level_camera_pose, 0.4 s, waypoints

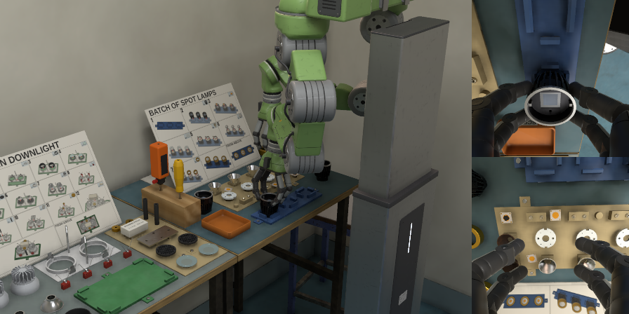R 119 844 2091, 0 100 0, -66 0 -75, 58, tips 18 -37 147, 18 37 147, -18 37 147, -18 -37 147. L 108 932 1862, -13 98 -14, 73 -1 -69, 39, tips 18 28 146, 18 -28 146, -18 -29 146, -18 29 146. Base. Camera 995, 0 39 92, 100 0 0
R530711773500600500434500425058t500500500i500500500m500500500r500500500 L527733716487598486573499431039t500500500i500500500m500500500r500500500 B500500500

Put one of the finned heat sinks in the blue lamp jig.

R530711773500600500434500425059 L527733716487598486573499431046t500503500i500496501m500496500r500504501
